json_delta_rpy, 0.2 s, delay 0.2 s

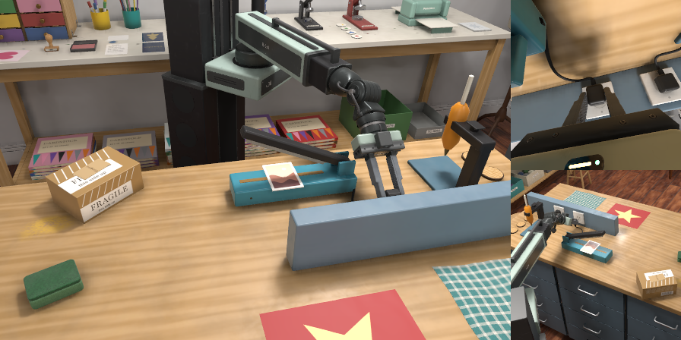R 703 -437 958, 56 -56 -61, 71 70 1, 35. Camera 837 -1251 1550, -43 70 -58, 84 54 2

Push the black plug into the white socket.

{"arm": {"position": {"x": 2.7, "y": -1.3, "z": -0.1}, "rotation": {"roll": 0.0, "pitch": 0.6, "yaw": 0.5}, "grip": 0.23}}
